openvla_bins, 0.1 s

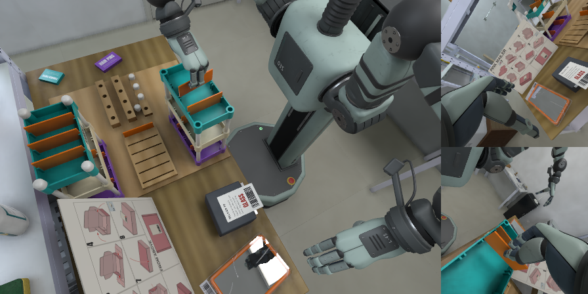R -57 -168 607, -5 44 90, 61 72 -32, 0, tips 13 32 105, 18 43 106, 3 44 105, -11 44 102. L 201 174 445, -8 43 90, 91 -33 24, 81, tips 13 10 103, 18 -89 104, 3 -89 105, -11 -90 102. Base. Camera 1576, 8 -44 -90

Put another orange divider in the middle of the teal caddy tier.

128 128 129 127 129 132 0 128 128 128 128 128 128 128 128 128 128 128 128 128 128 128 128 128 128 255 128 128 128 128 128 128 128 128 128 128 128 128 128 128 128
